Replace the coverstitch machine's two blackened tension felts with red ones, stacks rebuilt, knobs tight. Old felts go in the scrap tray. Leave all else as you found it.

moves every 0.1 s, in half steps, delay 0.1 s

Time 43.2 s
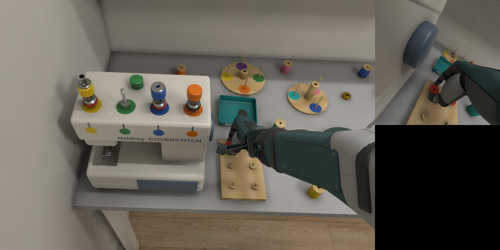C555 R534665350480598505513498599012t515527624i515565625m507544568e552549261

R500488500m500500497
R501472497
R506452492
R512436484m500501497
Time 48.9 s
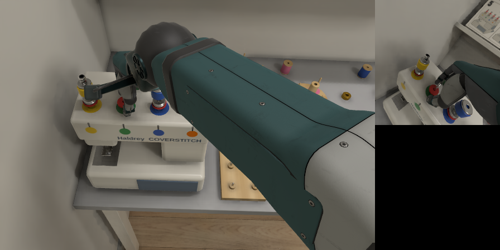C555 R474609340480598496470497595022t515521624i515572626m507544571e542543242

Rm500500502
hold
Rm500500501
R500488500
R500472500
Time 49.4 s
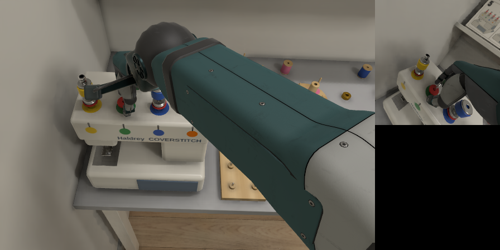C555 R474609340480598496470497595022t515521624i515572626m506543574e542543242

R500450500
R504438501
R521440500500504500500
R542454499500506500500
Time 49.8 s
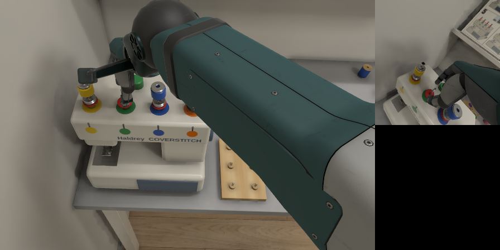C555 R475599341480598497470497595022t515521624i515572626m506543574e544542240

R560474498500510500500
R569492499500512500500
R559508500500510500500
R540516500500506500500
